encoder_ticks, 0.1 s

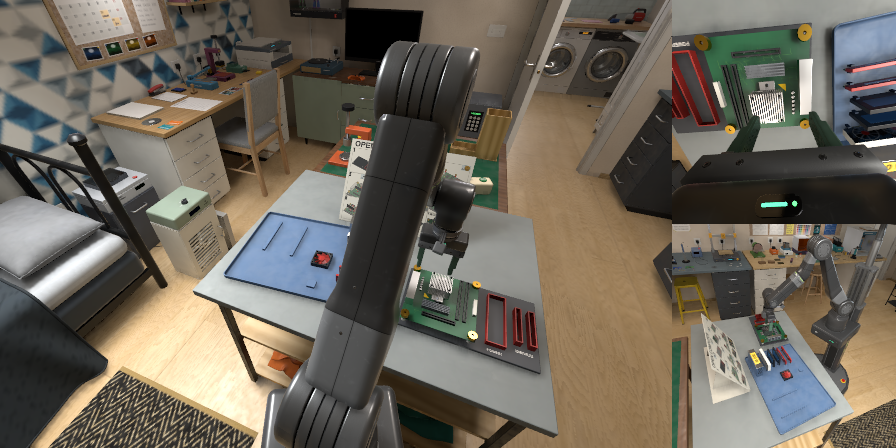R joints 28 42 91 0 47 -4, 455 -286 125, 0 0 -100, 40 92 0, 70. Torso joints 474. Base. Camera -85 -5 744, 76 -2 -65, -3 -100 0
2367,2522,3081,2046,2585,1999,70,474,0,0,2048

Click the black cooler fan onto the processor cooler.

2293,2501,3094,2046,2595,2062,70,474,0,0,2048
